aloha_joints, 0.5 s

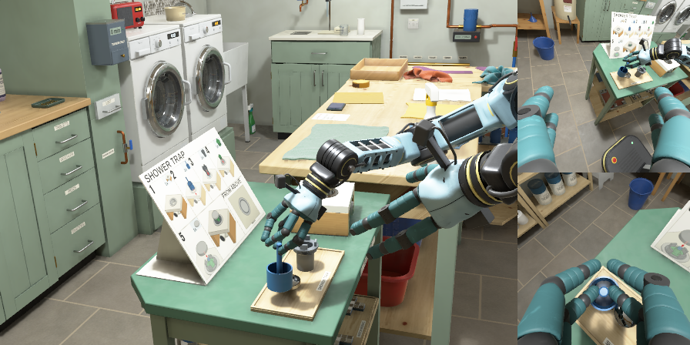R joints 51 28 -59 94 -142 61 -63, 608 -45 154, 59 32 -74, 49 -87 1, 6, tips 19 -11 131, 19 11 131, -19 12 132, -19 -13 132. L joints -14 55 58 126 108 -90 84, 387 349 403, 61 -58 -54, -56 -80 23, 112, tips 19 66 131, 19 -66 131, -19 -66 131, -19 66 131. Torso joints 743. Base. Camera 442 1080 726, 16 -93 -34, -99 -15 -4
[-0.240, 0.954, 1.016, 2.200, 1.882, -1.562, 1.461, 1.00, 0.019, 0.066, 0.131, 0.019, -0.066, 0.131, -0.019, -0.066, 0.131, -0.019, 0.066, 0.131, 0.884, 0.495, -1.035, 1.633, -2.476, 1.072, -1.106, 0.05, 0.019, -0.011, 0.131, 0.019, 0.011, 0.131, -0.019, 0.012, 0.132, -0.019, -0.013, 0.132, 0.743, 0.000, 0.000, 0.000]

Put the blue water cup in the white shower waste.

[-0.240, 0.955, 1.016, 2.200, 1.881, -1.563, 1.461, 1.00, 0.019, 0.066, 0.131, 0.019, -0.066, 0.131, -0.019, -0.066, 0.131, -0.019, 0.066, 0.131, 0.886, 0.812, -0.875, 1.922, -2.354, 1.235, -0.991, 0.05, 0.019, -0.011, 0.131, 0.019, 0.012, 0.131, -0.019, 0.007, 0.130, -0.019, -0.008, 0.130, 0.743, 0.000, 0.000, 0.000]
